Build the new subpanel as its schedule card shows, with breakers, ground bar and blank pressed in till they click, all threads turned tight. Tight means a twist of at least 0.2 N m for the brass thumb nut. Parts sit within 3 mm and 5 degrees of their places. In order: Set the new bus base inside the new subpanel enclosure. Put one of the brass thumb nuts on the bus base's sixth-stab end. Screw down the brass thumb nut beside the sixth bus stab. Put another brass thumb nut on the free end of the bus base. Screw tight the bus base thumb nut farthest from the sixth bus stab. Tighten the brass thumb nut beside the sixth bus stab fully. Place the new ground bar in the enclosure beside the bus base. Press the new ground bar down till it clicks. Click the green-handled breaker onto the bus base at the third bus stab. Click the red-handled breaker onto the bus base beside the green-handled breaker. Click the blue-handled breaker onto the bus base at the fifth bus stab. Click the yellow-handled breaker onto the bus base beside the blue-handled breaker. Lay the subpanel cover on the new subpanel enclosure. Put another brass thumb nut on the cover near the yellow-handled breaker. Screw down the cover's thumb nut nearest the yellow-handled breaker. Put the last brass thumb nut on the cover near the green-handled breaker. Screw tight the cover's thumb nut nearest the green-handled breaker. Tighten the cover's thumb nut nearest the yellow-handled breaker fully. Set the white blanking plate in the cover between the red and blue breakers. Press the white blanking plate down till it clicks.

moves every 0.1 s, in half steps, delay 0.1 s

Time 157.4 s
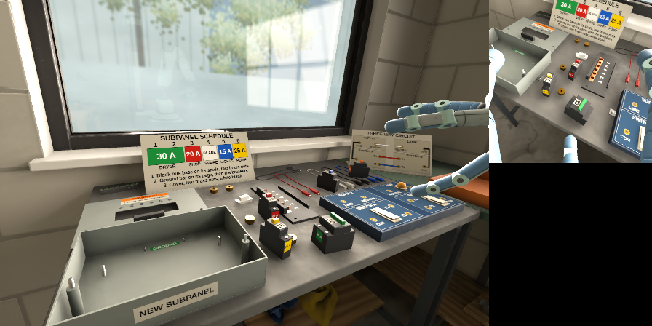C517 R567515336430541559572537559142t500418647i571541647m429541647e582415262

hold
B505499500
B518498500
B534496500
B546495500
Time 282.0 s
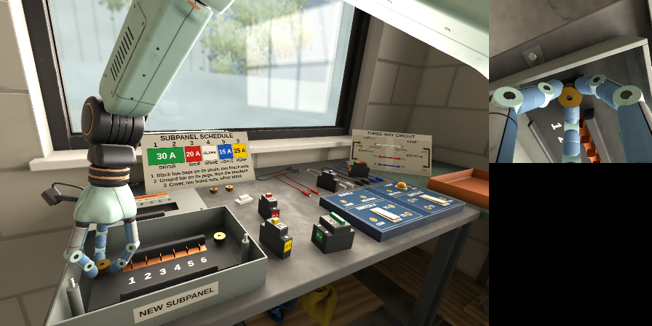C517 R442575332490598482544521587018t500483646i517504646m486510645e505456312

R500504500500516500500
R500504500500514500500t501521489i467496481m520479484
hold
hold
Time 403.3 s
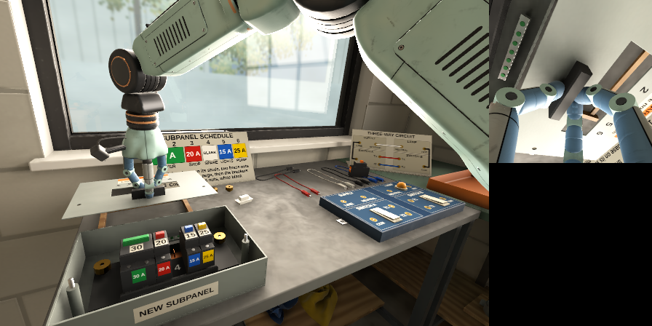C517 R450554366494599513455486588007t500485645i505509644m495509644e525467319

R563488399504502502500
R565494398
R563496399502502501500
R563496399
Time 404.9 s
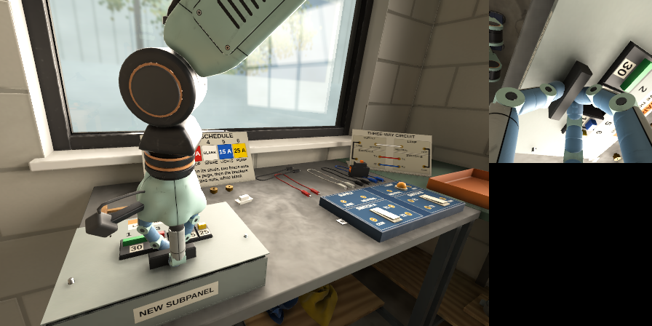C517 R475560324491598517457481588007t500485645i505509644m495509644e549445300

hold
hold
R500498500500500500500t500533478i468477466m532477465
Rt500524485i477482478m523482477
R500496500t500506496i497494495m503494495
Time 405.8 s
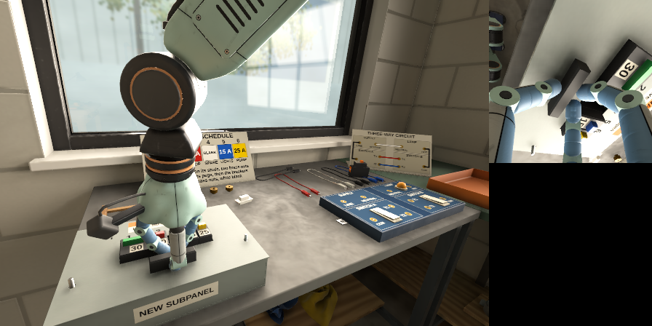C517 R475559325491598517458481588022t500478646i514511645m486511645e549445300

R500458500i503500500m497499500
R500474500t500501500i499499500m501498500
R500492500
hold
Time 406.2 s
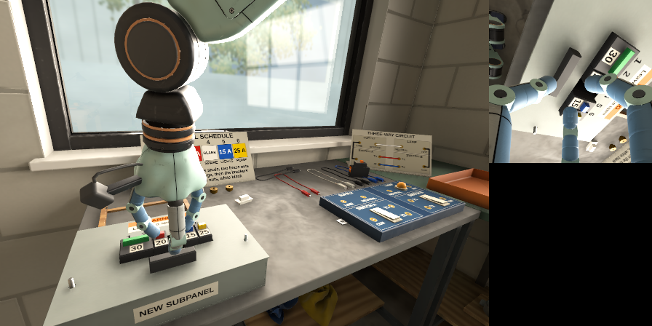C517 R475551324491598517458481588036t500474647i523513646m477513647e554443298

hold
R502502529501492498500t500497500i502502500m498502500
R504502561500484496500
R505504592496476494500t500498500
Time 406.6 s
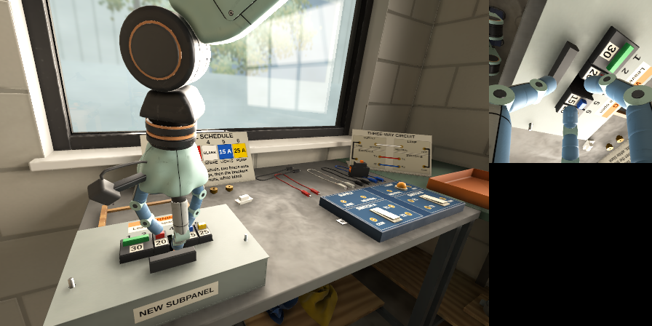C517 R475551329492598517454481587037t500473647i523513647m477513647e553443299

R506504610497470492500
R506504619497466492500
R506504619497466492500
R508504620496466494500
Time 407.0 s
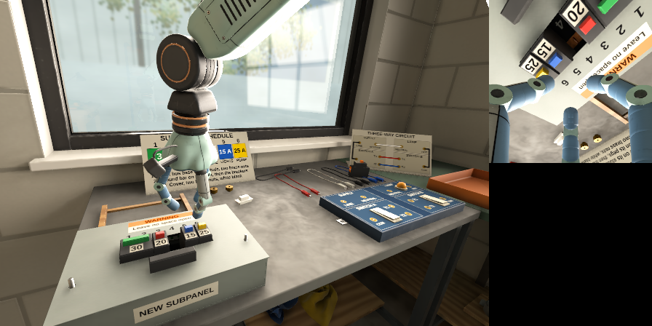C517 R477552352494599512435487574040t500472647i524514647m476514647e549447306

R508504620498466495500
R506504619498466495500
R506504619498466495500
R506504619496466494500
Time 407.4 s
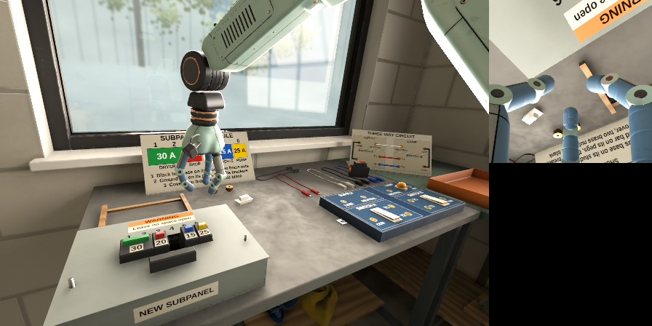C517 R479553378496600508417492556040t500472647i524514647m476514647e542455319

R505504621496466494500
R506506619497466497500
R506506614497466497500
R505510601497472497500
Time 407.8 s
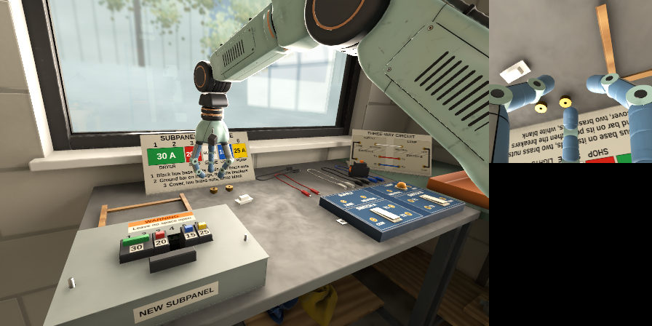C517 R480554404499600503406498533040t500472647i524514647m476514647e536470335

R503514587499476497500
R501520575498478499500
R500536548500486500500
R499550522
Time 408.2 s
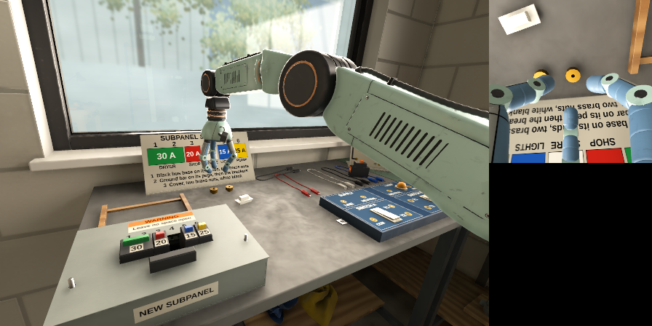C517 R482558422500600500401500516040t500472647i524514647m476514647e532494350

R499532506
R499510502500500500500
hold
hold
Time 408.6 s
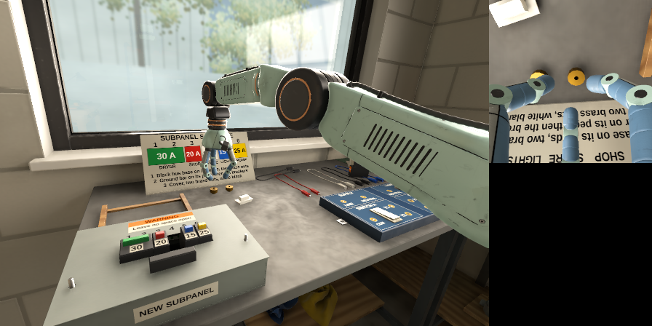C517 R482564424500600500401500515040t500472647i524514647m476514647e531500352

R496500500500470500500
R493500501500438500500
R493502501500422500500
R493500501500420500500
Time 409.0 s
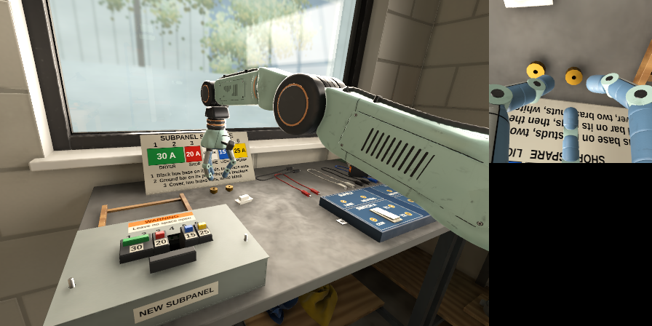C517 R481564424500600500401500485040t500472647i524514647m476514647e531502353

R493498501500424500500
R493500501500434500500
R496500500500462500500
R498502499500488500500
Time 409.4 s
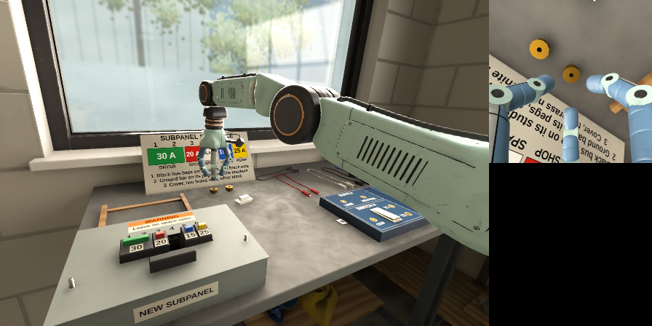C517 R479564424500600500421500438040t500472647i524514647m476514647e529506353

hold
R500500500
R500504500500500500500
R500530500
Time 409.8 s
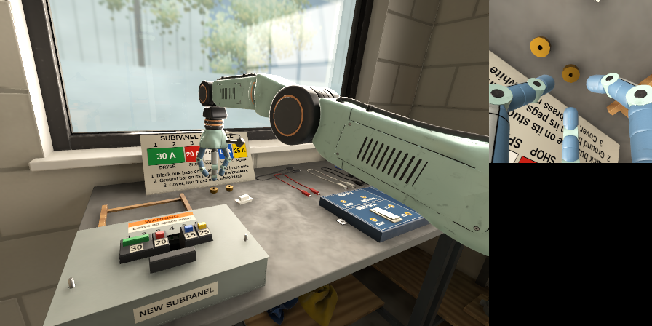C517 R479564424500600500423501437040t500472647i524514647m476514647e529507353

R500558500
R500564500
R500554500
R500532500
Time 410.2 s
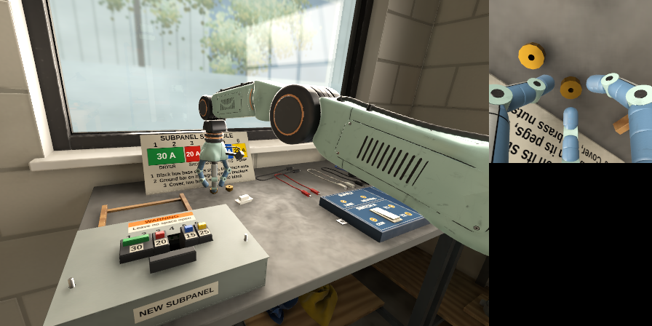C517 R479575424501600500423500436040t500472647i524514647m476514647e529506353

hold
hold
Rt500506500i495497500m505497500
Rt500512500i490494500m510494500
Rt500512500i490494500m510494500
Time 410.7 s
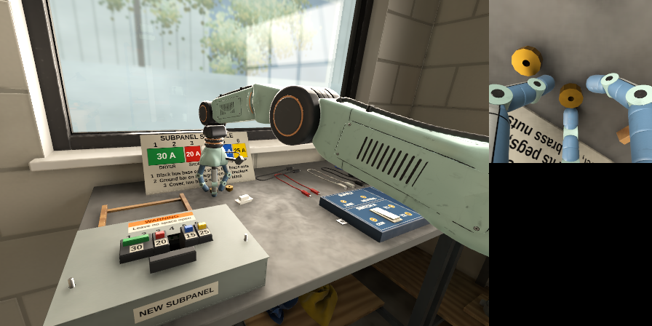C517 R479578424500600500423500436038t500473647i523514647m477514647e529507353

Rt500502499i498498499m503498499
Rt500505497i493496496m507495496
Rt500510494i487492492m513492492
R500498500t500513494i484491491m515491491
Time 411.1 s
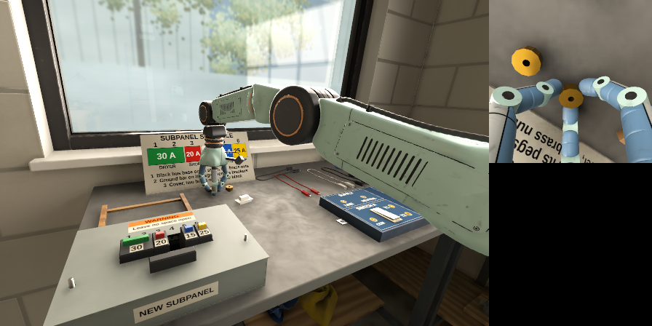C517 R479578424500600500423501436021t500482646i516509646m484509646e529507353

R500482500i485492492m515492492
R500464500m514493493
R500450500i485491492
R500446500
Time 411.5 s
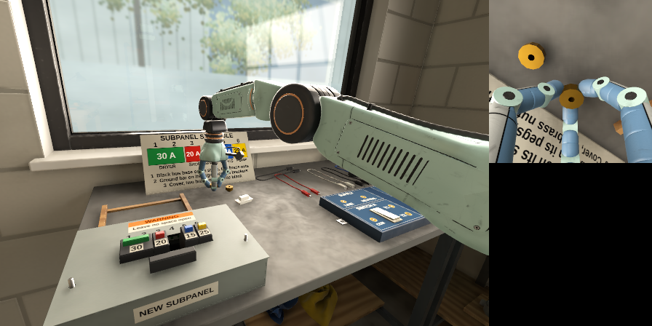C517 R479573424500600500423501436019t500483645i516509645m485509645e529506353

R500464500
R501488498
hold
R500500500
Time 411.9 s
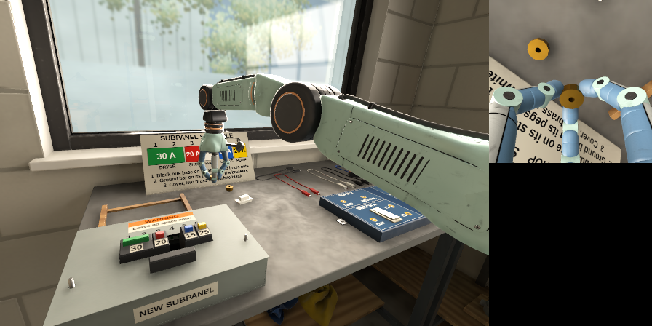C517 R479567424500600500423501437019t500483645i516509645m485509645e530505353

hold
R501496498
R503472488500494500500
R506450476500486500500
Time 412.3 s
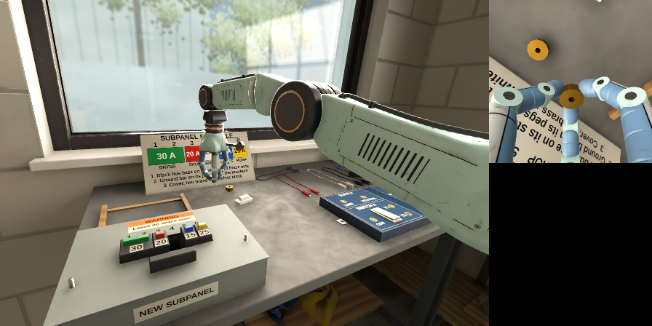C517 R479566424500600500423500436019t500483645i516509645m485509645e530505353

R514456454500474500500
R521474433500464500500
R528484418500458500500
R532488403500450500500
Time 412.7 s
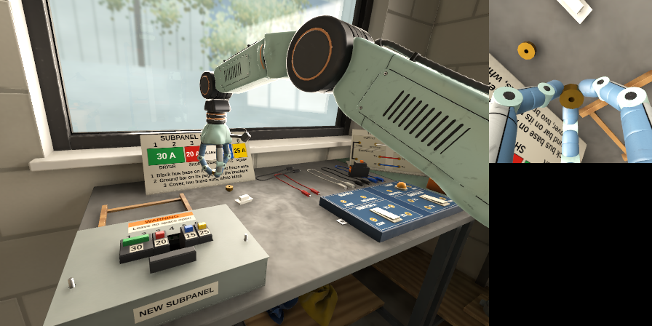C517 R483558412500600501439501421019t500483645i516509645m485509645e533484345

R534492390498444499500
R536492385498440499500
R538492386498440499500
R536492385499440497500
